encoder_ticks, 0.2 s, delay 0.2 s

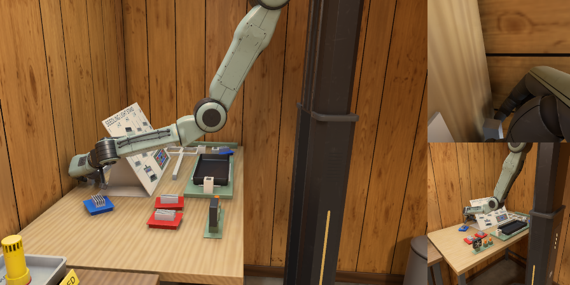R joints -6 20 57 -62 -51 23, 697 -114 20, 0 -75 -66, 100 -4 5, 14, tips 19 33 148, 20 79 150, 8 53 90, -14 48 80. Torso joints 769. Base. Camera 266 1048 489, -3 -96 -27, -100 2 1
1980,2272,2698,1341,1469,2306,14,19,33,148,20,79,150,8,53,90,-14,48,80,769,0,0,2048

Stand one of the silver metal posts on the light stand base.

1980,2272,2698,1340,1469,2306,6,19,39,148,21,73,150,8,53,90,-14,48,80,769,0,0,2048
